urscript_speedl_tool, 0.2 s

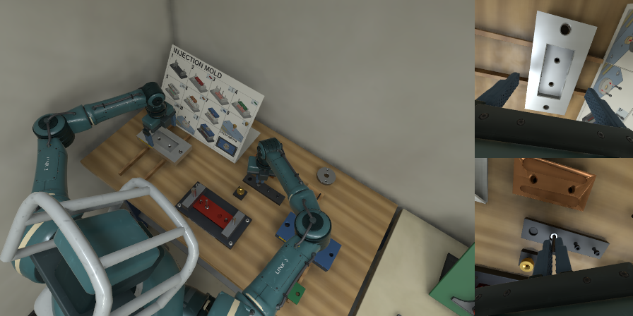R 156 990 523, 0 100 1, 100 0 -9, 7. L -214 944 681, 0 100 0, 59 0 81, 110. Base. Camera 1042, 6 85 52, 100 -7 0

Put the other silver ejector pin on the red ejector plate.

speedl(in_tool([0.000, 0.000, 0.000, 0.00, 0.00, 0.00]), a=5) # right
rq_move(255) # right
speedl(in_tool([0.000, 0.000, 0.000, 0.00, 0.00, 0.00]), a=5) # left
rq_move(1) # left
set_base([0.000, 0.000, 0.00])
